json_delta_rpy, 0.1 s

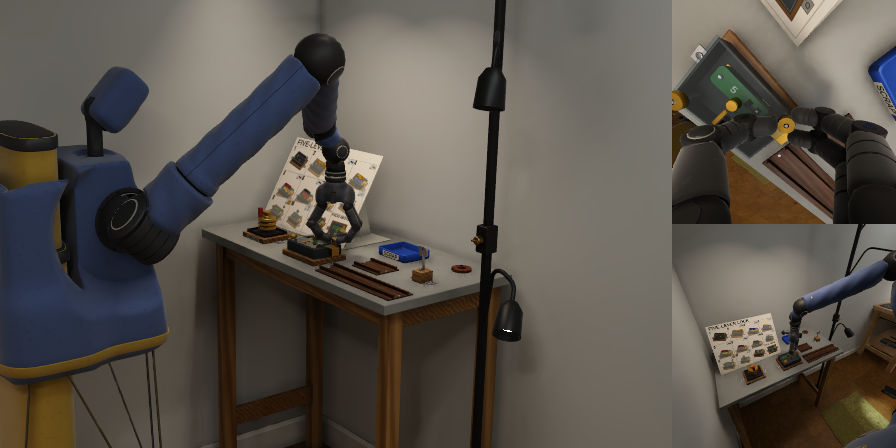R 716 -91 913, 1 0 -100, 73 -68 0, 13, tips 0 -19 159, 15 17 160, -15 15 160. Base. Camera -837 -2288 1658, 56 79 -25, 82 -57 1

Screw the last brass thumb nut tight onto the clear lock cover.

{"arm": {"grip": 0.00, "thumb": {"thumb_x": 0.0, "thumb_y": 2.6, "thumb_z": -1.1}, "index": {"index_x": 0.0, "index_y": -2.2, "index_z": -0.6}, "middle": {"middle_x": 0.0, "middle_y": -0.4, "middle_z": -1.5}}}
